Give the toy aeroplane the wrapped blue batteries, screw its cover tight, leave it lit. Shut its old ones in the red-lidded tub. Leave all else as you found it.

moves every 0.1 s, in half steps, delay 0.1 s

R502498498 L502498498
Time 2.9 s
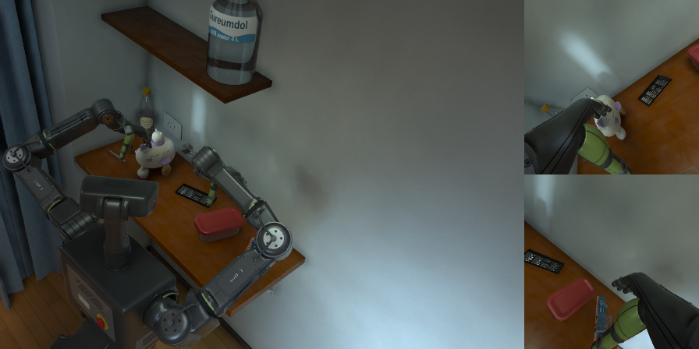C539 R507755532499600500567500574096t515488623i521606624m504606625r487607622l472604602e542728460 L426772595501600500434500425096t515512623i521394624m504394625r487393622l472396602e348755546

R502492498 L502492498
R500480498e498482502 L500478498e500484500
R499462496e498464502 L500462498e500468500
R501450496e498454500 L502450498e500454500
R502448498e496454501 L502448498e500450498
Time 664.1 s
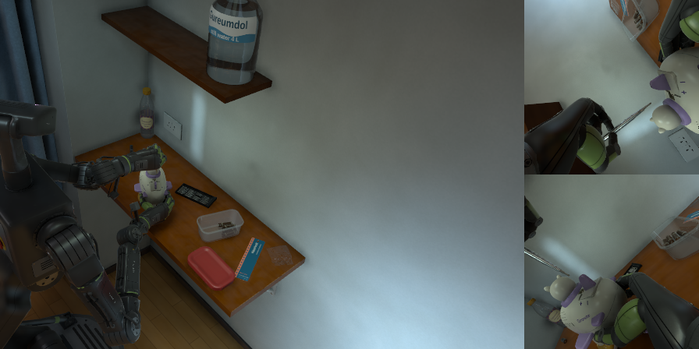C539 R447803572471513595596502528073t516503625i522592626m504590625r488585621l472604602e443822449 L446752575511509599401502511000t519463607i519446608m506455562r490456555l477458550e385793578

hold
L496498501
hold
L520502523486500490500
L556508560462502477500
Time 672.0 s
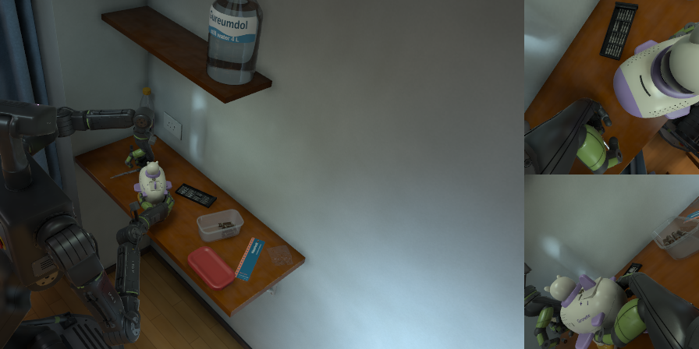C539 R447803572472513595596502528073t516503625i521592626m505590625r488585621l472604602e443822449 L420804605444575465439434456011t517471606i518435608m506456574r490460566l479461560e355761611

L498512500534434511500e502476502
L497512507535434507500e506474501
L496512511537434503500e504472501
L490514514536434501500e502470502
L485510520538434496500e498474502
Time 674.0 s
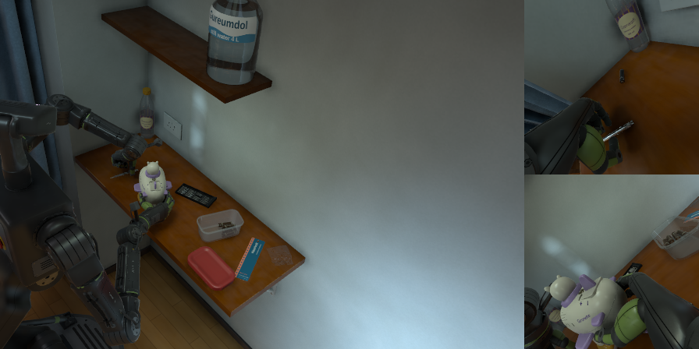C539 R447803572471513595596503528073t516503625i521592626m505590625r488585621l472604602e443822449 L411819620500600500562500421011t517471606i518435608m506456575r490460566l479461560e355748612

L498522498
L498512498
hold
hold
L500500498
L500504498
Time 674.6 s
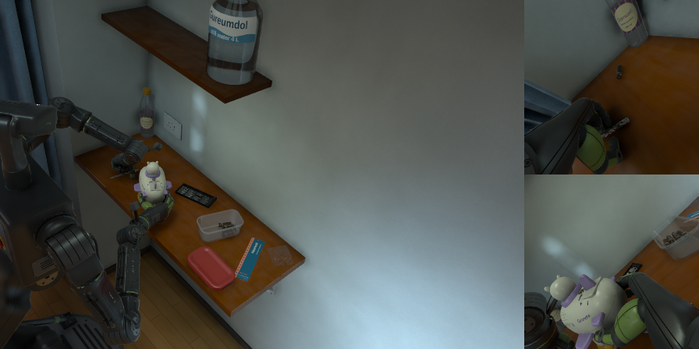C539 R447803572472513595596503528073t516503625i521592626m505590625r488585621l472604602e443822449 L411823620500600500562500421011t517471606i518435608m506456575r490460566l479461560e356750612

hold
hold
hold
L500500498
L500498498t500495500i500504501
hold
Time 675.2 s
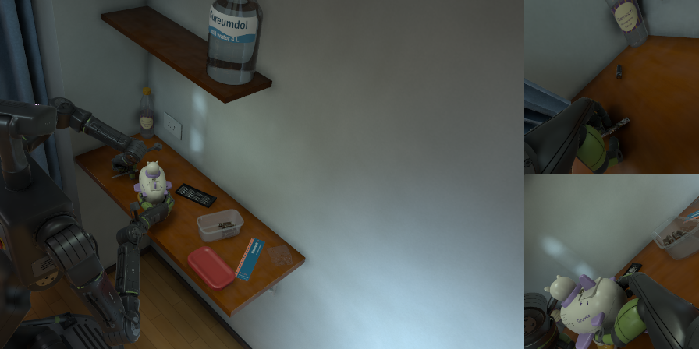C539 R447803572471513595596502528073t516503625i521592626m505590625r488585621l472604602e443822449 L411823620500600500562500421010t517471606i518435607m506456575r490460566l479461560e356751612

Li500505500
Lt500498500i500505500
Lt500499500i501505500
Lt500499500i500505500
Lt500498500i500505500
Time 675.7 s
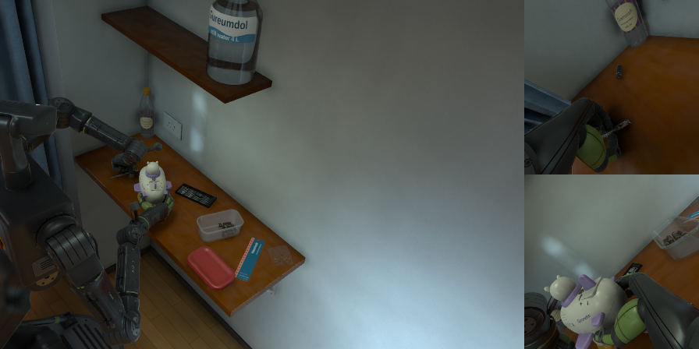C539 R447803572472513595596503528073t516503625i521592626m505590625r488585621l472604602e443822449 L411823620500600500562500421002t517466606i518442608m506456574r490460566l479461560e356751612

Lt500497500i500505500
Lt500501500i500500501
Lt500499498i500501498m500500498r500500498l500500499
Lt501498498i501502498m500500497r500500497l501500497
Lt501496498i501503498
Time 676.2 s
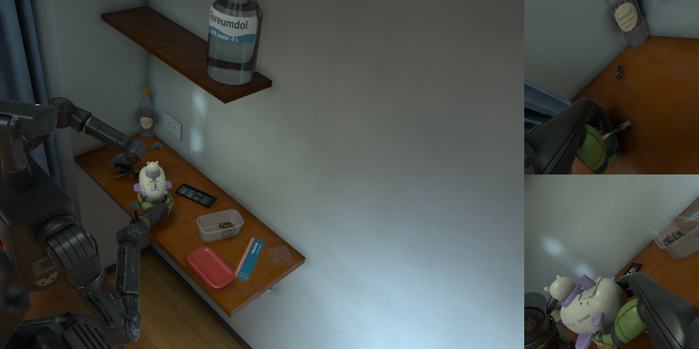C539 R447803572472513595596502528073t516503625i521592626m505590625r488585621l472604602e443822449 L411823620500600500562500421000t517465606i519444607m506456574r490460565l479461559e356751612

Li500503500m500500497r500500497
Lt500497499m500500497r500500497l500500498
Lm500500497l500500498
Lm500500497r500499498l500500498
Lm500500497r500499498l500499498
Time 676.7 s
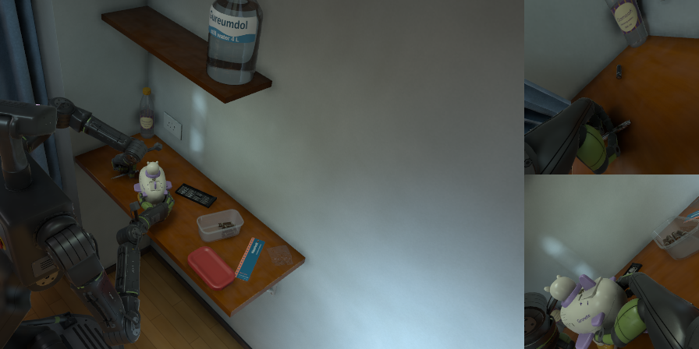C539 R447803572472513595596503528073t516503625i521592626m505590625r488585621l472604602e443822449 L411823620500600500562500421000t518465606i519445608m507456569r490460561l479461555e356751612

hold
hold
L500494498
L500490498
L500486498i501504498r499499499
L500486498
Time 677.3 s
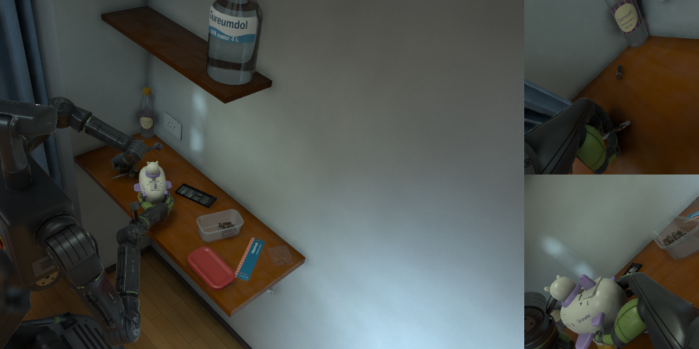C539 R447803572471513595596503528073t516503625i521592626m505590625r488585621l472604602e443822449 L411822620500600500562500421000t517464606i519445608m507456566r490459560l479460554e356750612

hold
hold
L498496498
hold
Lt501495499i501505497
